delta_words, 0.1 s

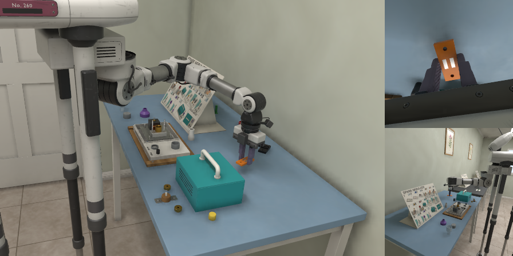R 240 600 1089, 1 100 1, 66 0 -75, 29. Base. Camera 1490, 3 41 91, 100 -7 0

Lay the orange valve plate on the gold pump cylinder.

R left 36 up 33 away 22 cw 3 close 28 B500500500
